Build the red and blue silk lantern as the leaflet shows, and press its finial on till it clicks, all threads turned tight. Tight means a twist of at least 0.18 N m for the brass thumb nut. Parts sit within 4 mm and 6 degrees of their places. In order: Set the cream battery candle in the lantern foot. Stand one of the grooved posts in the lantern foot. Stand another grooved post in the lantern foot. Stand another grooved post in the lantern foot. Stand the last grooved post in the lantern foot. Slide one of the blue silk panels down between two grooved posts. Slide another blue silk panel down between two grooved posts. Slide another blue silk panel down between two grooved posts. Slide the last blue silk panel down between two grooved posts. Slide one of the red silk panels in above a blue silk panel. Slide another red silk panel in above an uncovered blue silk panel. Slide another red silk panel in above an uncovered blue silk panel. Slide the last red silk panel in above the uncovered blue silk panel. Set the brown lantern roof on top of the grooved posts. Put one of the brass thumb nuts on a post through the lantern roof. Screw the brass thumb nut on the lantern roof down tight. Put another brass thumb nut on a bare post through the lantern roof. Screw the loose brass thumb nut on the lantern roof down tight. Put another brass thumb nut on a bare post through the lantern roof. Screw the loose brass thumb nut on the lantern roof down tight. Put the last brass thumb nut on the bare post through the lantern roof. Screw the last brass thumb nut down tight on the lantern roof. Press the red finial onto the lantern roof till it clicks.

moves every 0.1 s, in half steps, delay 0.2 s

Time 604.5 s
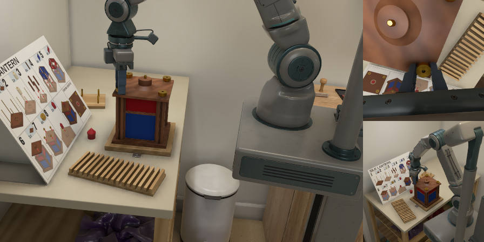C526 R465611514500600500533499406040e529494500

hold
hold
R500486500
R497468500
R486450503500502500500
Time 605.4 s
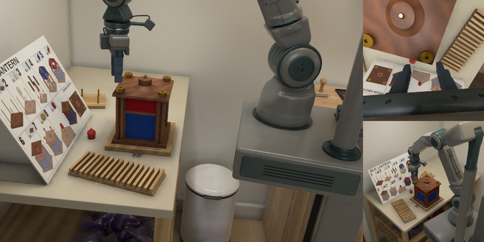C526 R460601515500600499530499405045e531492500

R440598521501506501500
R455606516501504501500
R464608513501504501500e434568518
R475600509e447560519
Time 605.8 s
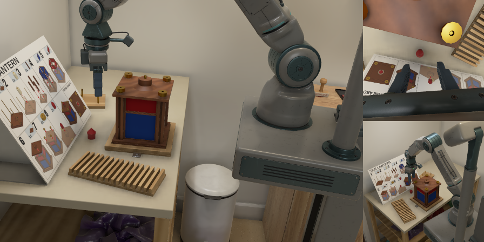C526 R446618520500600500525500403048e515504501

R487584505e459550512
R494560500e473534505
R499538501e483522504
R501518501e493510502
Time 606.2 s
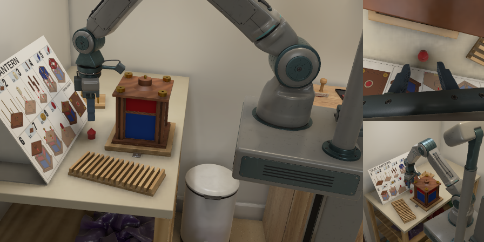C526 R442636522500600500524500403048e503517504

Re499502501
R500500500
hold
R500502500
R500514497
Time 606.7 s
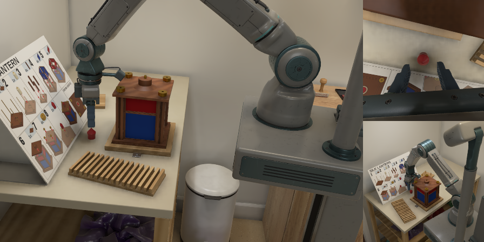C526 R442642522500600500524500403048e501520505

R500530497
R499544499
R500550500
R500544500
